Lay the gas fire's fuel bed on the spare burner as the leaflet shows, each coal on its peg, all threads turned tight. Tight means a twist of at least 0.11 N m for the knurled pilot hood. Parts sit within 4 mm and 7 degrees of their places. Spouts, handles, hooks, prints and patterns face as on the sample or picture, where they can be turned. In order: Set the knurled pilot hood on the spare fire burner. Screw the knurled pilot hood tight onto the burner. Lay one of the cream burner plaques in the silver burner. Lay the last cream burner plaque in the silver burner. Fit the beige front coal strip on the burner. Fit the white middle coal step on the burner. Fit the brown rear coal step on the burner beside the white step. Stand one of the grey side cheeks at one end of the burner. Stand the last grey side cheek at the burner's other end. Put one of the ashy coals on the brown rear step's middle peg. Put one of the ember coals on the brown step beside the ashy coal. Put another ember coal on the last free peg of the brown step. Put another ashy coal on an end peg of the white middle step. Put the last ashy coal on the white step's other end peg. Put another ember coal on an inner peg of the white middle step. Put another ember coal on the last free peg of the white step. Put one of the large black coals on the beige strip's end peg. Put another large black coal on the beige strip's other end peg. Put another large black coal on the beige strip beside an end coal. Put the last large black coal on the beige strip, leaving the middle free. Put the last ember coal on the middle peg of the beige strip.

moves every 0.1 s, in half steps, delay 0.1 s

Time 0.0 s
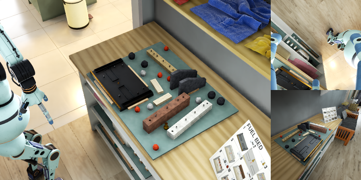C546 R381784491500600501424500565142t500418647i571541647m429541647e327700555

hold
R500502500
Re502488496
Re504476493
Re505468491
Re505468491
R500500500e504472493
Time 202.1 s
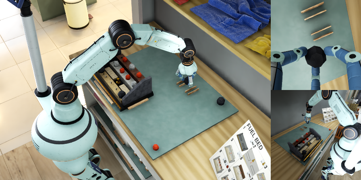C546 R553825576509599514595496470039t500472646i524513646m476513646e475724547

R399472509494444508500
R402472508496444507500
R400470507498444508500
R402472506498446508500
R402472508498444508500
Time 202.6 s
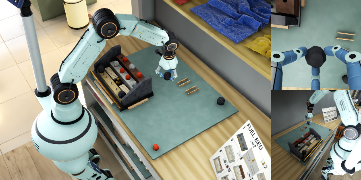C546 R525817578497599512598500522039t500472646i524513646m476513646e459709547

R403472509501444507500
R399472509503444508500
R402472508504448509500
R402470508504448509500
R402472508504450509500
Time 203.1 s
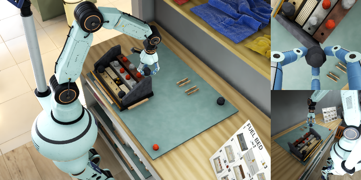C546 R498809580486599509574504567039t500472646i524513646m476513646e443699545

R402472508504452509500
R402472508507454508500
R402472508507458508500
R402476508507460508500
R408492509507466508500
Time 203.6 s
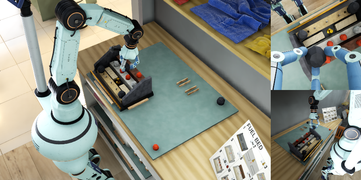C546 R471801582477597507539503592039t500472646i524513646m476513646e426692540

R422516507505472507500
R454554506504484505500
R486588502
R502602501
R502600501500500500500
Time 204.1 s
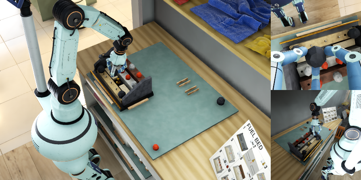C546 R457815583472596506523500597039t500472646i524513646m476513646e424691540

R500588500
R500576500
R502558501
R500542500
R498522499
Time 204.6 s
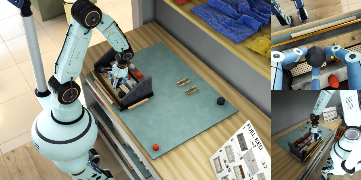C546 R457836583472596506523500597039t500472646i524513646m476513646e440699552

hold
R500500500
hold
hold
R500502500496500498500
R500506500495498497500
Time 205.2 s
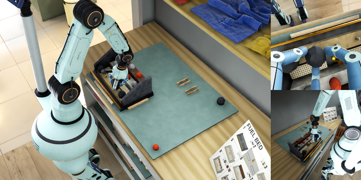C546 R457837583472596506523500597039t500472646i524513646m476513646e442701554

R499512502496498498500
R500516500
R500516500
R500516500
R500510500
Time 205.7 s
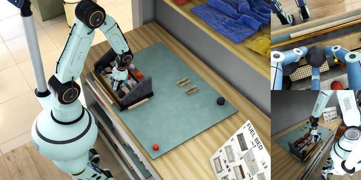C546 R457841583474596504522502597039t500472646i524513646m476513646e443702556

hold
hold
R500500500t500504498i494498498m506498498
R500498500t500499500i500499500m501500500
R502496501t500498500i502501500m498501500
R503490499t500496500i504502500m496502500
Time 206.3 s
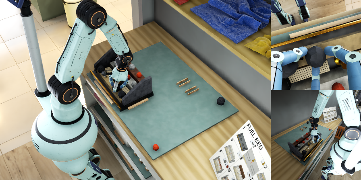C546 R457842583474596504522502597040t500472646i524514646m476513646e444703557

R507470499t500489500i509506500m490506500
R514446498i510506500m490506500
R520424497i507505500
R524410497t500497501
R530404495498500499500m499501500
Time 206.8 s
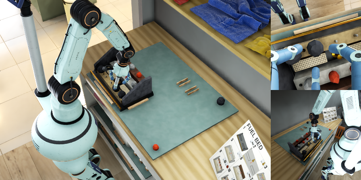C546 R460831583474596504522502597062t500460646i534519647m466519646e438698550

R538408492499502497500
R561428491498502495500
R582456488498502490500
R598484485499504488500
R600502484499504488500
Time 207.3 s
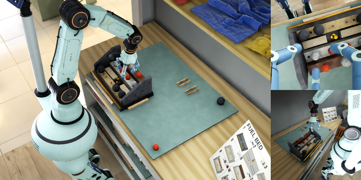C546 R474810581479598504524502597065t500459647i535520647m465520646e431693542

R601514482498504486500
R600520484499506484500
R600522484499506484500
R600522484499506484500
R599522483498504481500
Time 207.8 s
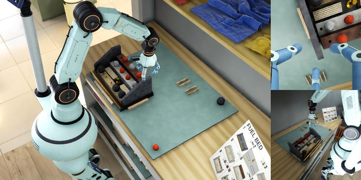C546 R502813576491599504529499596065t500459647i535520647m465520646e444699545

R600522484498504481500
R599520483500506482500
R600522484500506482500
R600522484500506482500
R600522484501506480500
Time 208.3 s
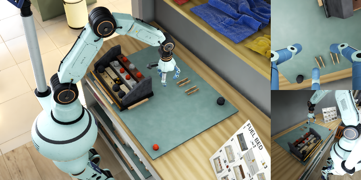C546 R530818571506600503533495594065t500459647i535520647m465520646e457707546

R600522484501506480500
R600522484500506482500
R600524484502506483500
R602524485502504483500
R602524485502504483500
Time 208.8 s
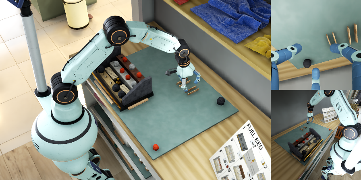C546 R558824567521598503537489592065t500459647i535520647m465520646e471719546

R599526486502506483500
R597534487502504483500
R591542488501504485500
R579548491500504487500
R563550496501502489500
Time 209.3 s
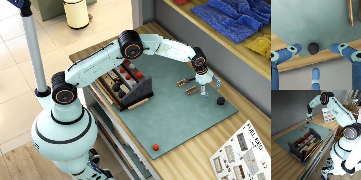C546 R585832562534594503539483591065t500459647i535520647m465520646e485739544

R545548500502502492500
R529540501501502494500
R515524501
hold
R499500502501500498500
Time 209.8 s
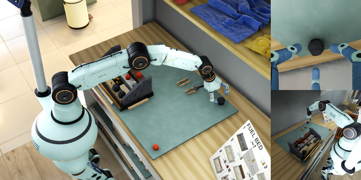C546 R596843562539592503539480590065t500459647i535520647m465520646e491754544

hold
hold
R506510501t500506500i496498500m504498500
R511522501
R513534500t500506500i496497500m504498500
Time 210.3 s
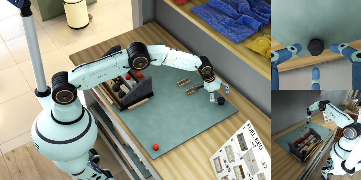C546 R596844562540592503539480590064t500460647i535520647m465520646e492754544

R517536502t500506500i496497500m504498500
R517536502t500506500i496497500m504498500
R514530503t500506500i496498500m504498500
R509518500t500506500i496498500m504498500
R503506499t500506500i496498500m504498500
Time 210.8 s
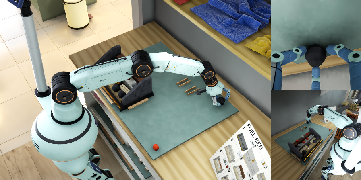C546 R600853562540592503539480590047t500470647i528516647m471517646e495767544

R500502500t500506500i496498500m504498500
Rt500500499i496498500m499500500
Rt500503499i497498499m503497499
Rt500506497i493496497m508494497
Rt500510496i490494495m513493495
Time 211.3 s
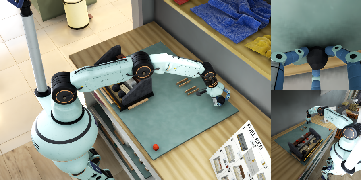C546 R601854562540592503539480590042t500474647i525515647m473516647e495768544

R500496500i490494496
R500476500
R500452500t500508497
R498424499
R493406501500502500500
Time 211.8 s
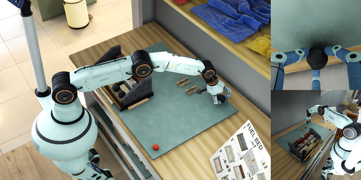C546 R601849562540592503539480590039t500476646i525514646m474515646e494764544

R470406507499506502500
R444418517499510502500
R422438525499512502500
R406458531501512503500
R401476530501514503500i489496496m511493496
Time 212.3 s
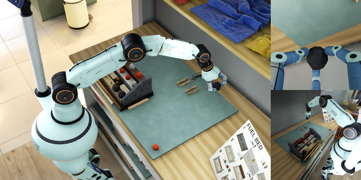C546 R590826565540592501545480587039t500476646i525514646m474515646e485739546

R399484531500514504500
R398486533500514504500
R399486531499516502500
R399488531499516502500
R398488533500516504500
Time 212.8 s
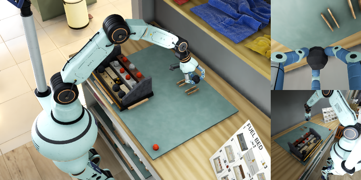C546 R562821574539592496556480580039t500476646i524514646m474515646e468718551

R396486532500516504500
R396486532501516503500
R398488533499518502500
R399488531499518502500
R398486533499518502500
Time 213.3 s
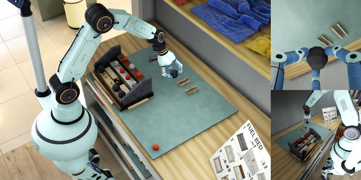C546 R533817582536593490568481571039t500476646i524514646m474515646e451706554

R398486533499518502500
R398488533499518502500
R400488532499516502500
R398486533499516502500
R398486533499518502500
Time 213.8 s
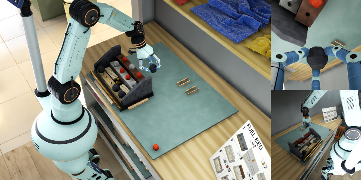C546 R505813590534592483579481559039t500476646i524514646m474515646e436699555

R398488533500518500500t500508498m512494496
R400488534500516500500
R397488535499514502500
R398488533499514502500
R398486533500516500500
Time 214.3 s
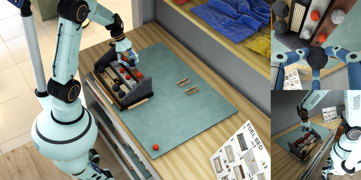C546 R477810599533592477587481546039t500476647i524514646m474515646e425695555

R398488533500514500500
R395490534499512502500
R400496534499512502500
R413520530499510502500
R437550522499508502500
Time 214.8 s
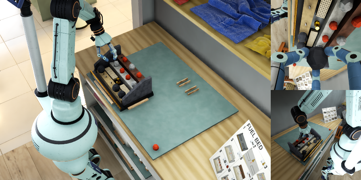C546 R449807607531591473591479535039t500476647i524514646m474515646e417694557

R466578514
R488596505
R499594502
R502580501
R500562500
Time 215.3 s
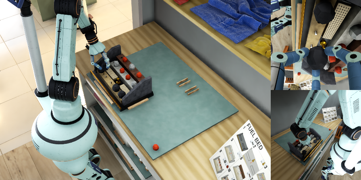C546 R440827610530591471593480532039t500476647i524514646m474515646e418702574

R500546500
R500524500
Rm513494495
hold
hold
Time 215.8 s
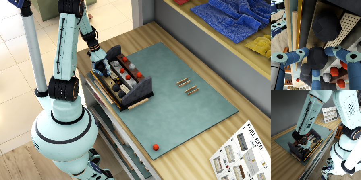C546 R440838610529591471593480532039t500476647i524514646m474515646e419707581

R496504500501500503500
R494510499500500504500
R496514500500500504500
R500514500
R500516500
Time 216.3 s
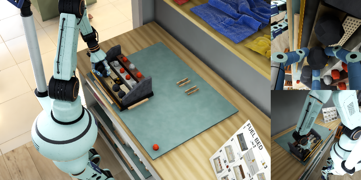C546 R439840610527592472593482532039t500476647i524514646m474516646e419708582

R500516500
hold
R500502500
hold
hold
